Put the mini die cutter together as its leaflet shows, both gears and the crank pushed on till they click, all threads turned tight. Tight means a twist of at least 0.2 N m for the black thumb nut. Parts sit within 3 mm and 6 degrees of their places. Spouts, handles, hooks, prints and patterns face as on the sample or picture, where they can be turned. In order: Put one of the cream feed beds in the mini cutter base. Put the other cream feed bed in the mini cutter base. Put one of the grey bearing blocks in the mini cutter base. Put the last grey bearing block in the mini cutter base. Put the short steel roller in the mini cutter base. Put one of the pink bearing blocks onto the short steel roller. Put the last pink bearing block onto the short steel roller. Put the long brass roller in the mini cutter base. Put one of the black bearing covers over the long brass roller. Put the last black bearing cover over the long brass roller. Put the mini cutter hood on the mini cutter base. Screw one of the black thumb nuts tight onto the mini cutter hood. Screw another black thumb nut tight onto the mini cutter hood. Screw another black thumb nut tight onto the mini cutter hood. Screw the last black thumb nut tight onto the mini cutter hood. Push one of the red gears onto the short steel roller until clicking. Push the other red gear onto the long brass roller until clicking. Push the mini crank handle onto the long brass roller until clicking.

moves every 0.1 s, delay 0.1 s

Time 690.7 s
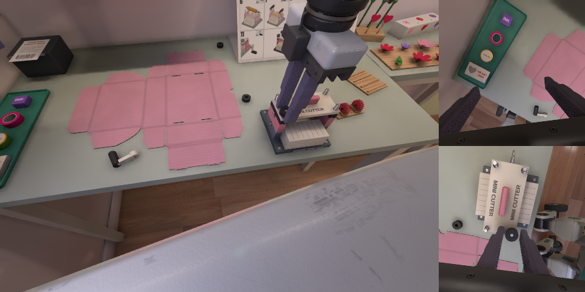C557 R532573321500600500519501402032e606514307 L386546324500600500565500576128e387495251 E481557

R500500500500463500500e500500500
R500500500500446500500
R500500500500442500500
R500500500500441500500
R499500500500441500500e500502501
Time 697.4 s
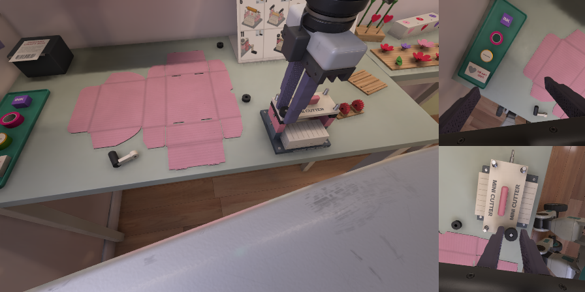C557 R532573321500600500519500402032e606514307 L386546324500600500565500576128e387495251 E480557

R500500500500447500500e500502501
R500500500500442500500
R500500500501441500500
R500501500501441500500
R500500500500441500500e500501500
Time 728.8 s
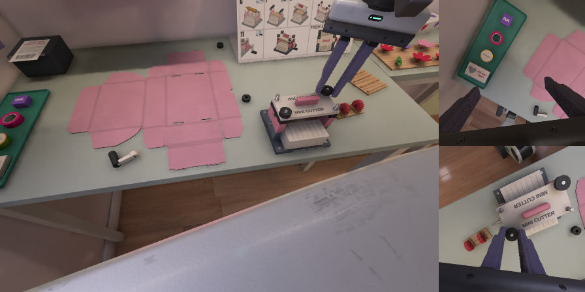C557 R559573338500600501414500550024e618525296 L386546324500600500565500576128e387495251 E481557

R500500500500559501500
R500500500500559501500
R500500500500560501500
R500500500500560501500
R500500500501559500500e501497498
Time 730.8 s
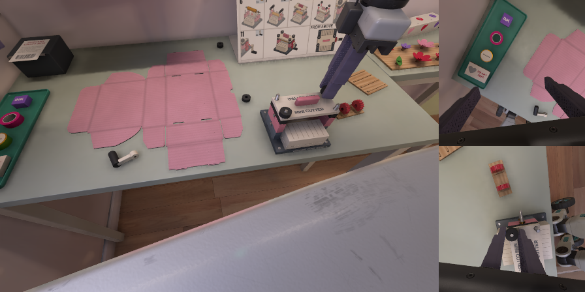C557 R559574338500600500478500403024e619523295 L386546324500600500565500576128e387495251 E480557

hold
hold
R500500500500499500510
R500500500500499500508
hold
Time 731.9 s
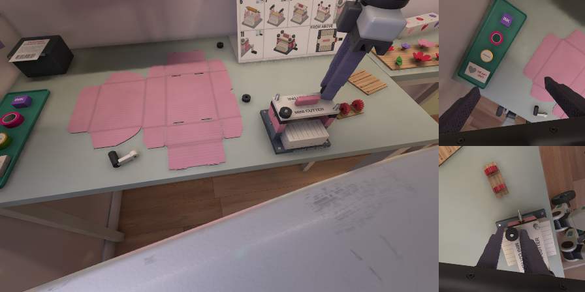C557 R559574338500600500473500404032e619523295 L386546324500600500565500576128e387495251 E481557

R500500500500463500500
R500500500500447500500
R500500500500442500500
R500500500501441500500
R500500500501441500500e500498499
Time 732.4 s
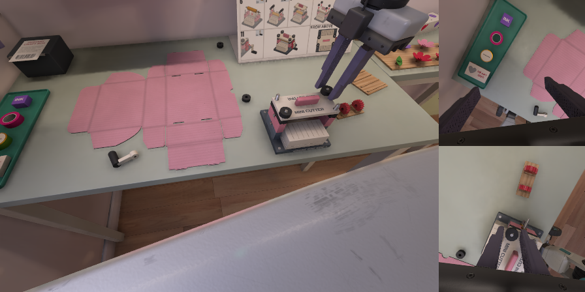C557 R559573338500600500551500414032e618524295 L386546324500600500565500576128e387495251 E480557

R500500500500441500500
R499500500500441500500
R500500500500441499500
R500500500500441499500
R500500500500441500500
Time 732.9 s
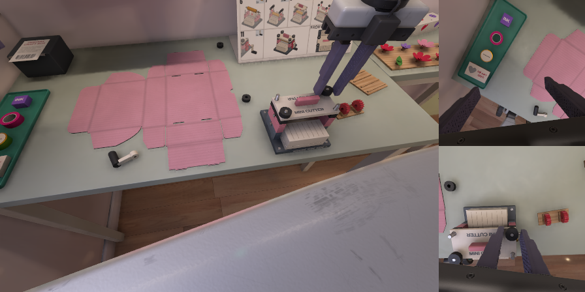C557 R559574338500600500600500509032e618524295 L386546324500600500565500576128e387495251 E480557

R500500500500441500500e502500498
R500500500500441500500
R500500500500441500500
R500500500500441500500
R500500500500441500500
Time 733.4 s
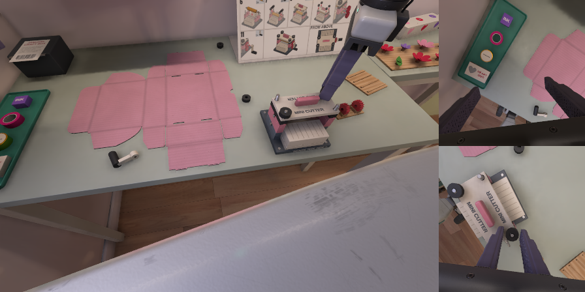C557 R559574338500600501535499594032e618525295 L386546324500600500565500576128e387495251 E481557

R500500500500441500500e500497499
R500500500500441500500
R500500500500441500500
R501501500500441499500
R500500501500441499500
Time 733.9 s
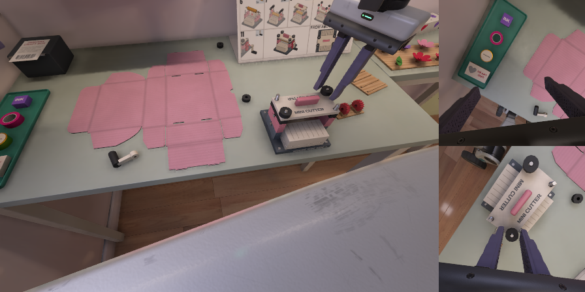C557 R559574338500600500431500572032e619525295 L386546324500600500565500576128e387495251 E481557

R500500500500441500500
R500500500500454500468
R500500499500478500500
hold
hold
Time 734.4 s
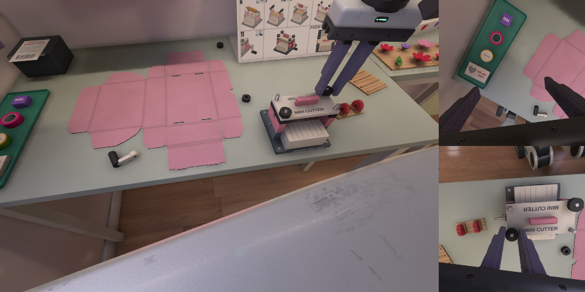C557 R559574338500600500400500505024e618526296 L386546324500600500565500576128e387495251 E480557

hold
R500500500500500500500
R500500500500513500500
R500500500500536500500e500496499
R500500500500551500500
R500500500500555500500
R500500500500556500500
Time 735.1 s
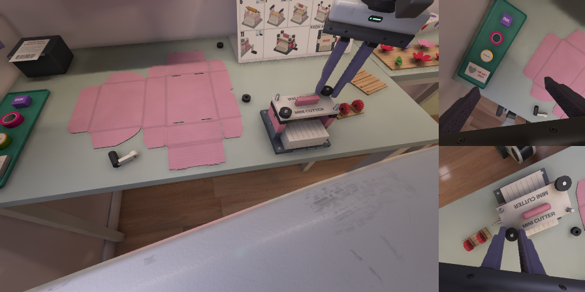C557 R559574338500600500413500549024e618525295 L386546324500600500565500576128e387495251 E481557

R500500500500557500500
R500500500500557500500
R500500500500556501500
R500500500500556501500e501497498
R500500500500556500500
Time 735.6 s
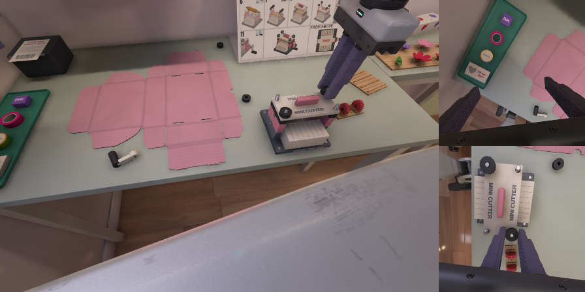C557 R559574338500600500501500600024e618525296 L386546324500600500565500576128e387495251 E480557

R500500500500556500500
R500500500500557501500
R500500500500557501500
R500500500500556500500
R500500500500556500500e501496498
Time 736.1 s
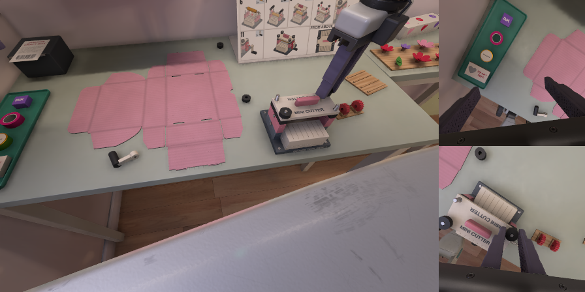C557 R559574338500600500588500547024e618525295 L386546324500600500565500576128e387495251 E481557

R500500500500557501500
R500500500500557501500
R500500500500556501500
R500500500501556501500
R500500500501557501500
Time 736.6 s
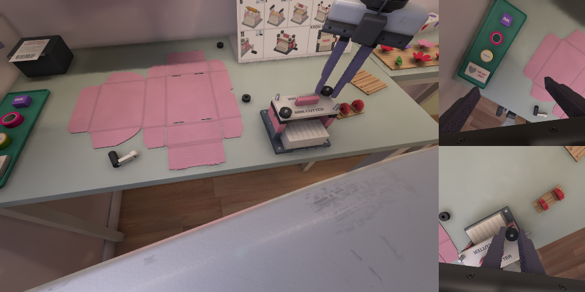C557 R559574338500600500584500445024e618524295 L386546324500600500565500576128e387495251 E480557

R500500500500544501500
R500500500500522500500
R500500500
hold
hold
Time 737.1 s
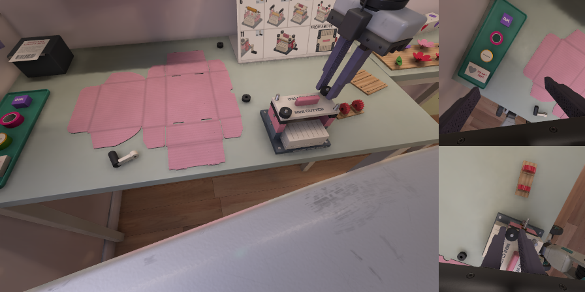C557 R559574338500600500538500408024e618524295 L386546324500600500565500576128e387495251 E480557

R500500500500501500510
R500500500500501500508
hold
hold
hold
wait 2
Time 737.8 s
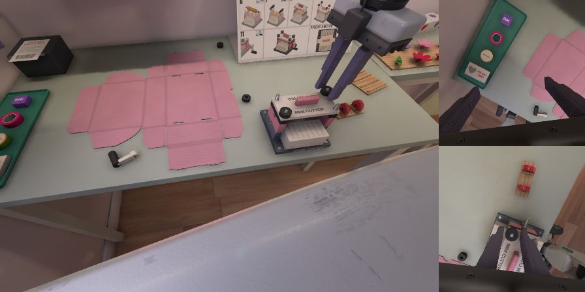C557 R559574338500600500537500407032e618524295 L386546324500600500565500576128e387495251 E480557

hold
R500489500
R499479500500499500500
R495478501500492500500e496490504
R492484503500484500509e493490507
R487491506500473500500e489490511
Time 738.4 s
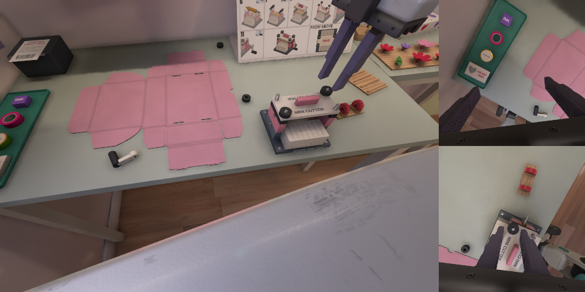C557 R558566339500600501545501411032e617522297 L386546324500600500565500576128e387495251 E480557

R482499508500464500500
R480504509500460500500
R480507509500459499500
R479508509500458500500
R479510509500458500500
